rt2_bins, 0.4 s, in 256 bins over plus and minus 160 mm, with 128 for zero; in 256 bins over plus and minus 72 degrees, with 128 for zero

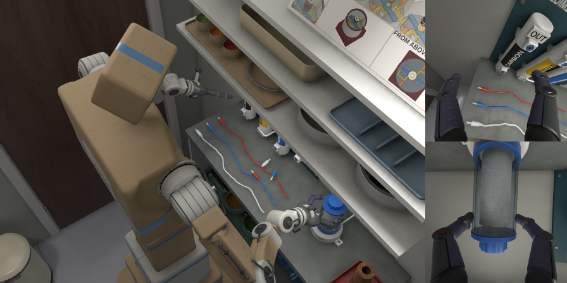R 492 -352 159, 90 -11 -42, 12 99 -1, 72, tips 0 -48 146, 0 41 146. L 461 299 188, 79 -7 -61, 20 -91 36, 126, tips 0 75 146, 0 -74 147. Base. Camera -215 -782 1556, 31 52 -80, 83 -56 -4

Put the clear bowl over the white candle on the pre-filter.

0 129 129 128 128 128 109 139 128 128 128 128 128 128 128 129 128 128 128 128 0 128 128 128 128 128 128 128 128 128
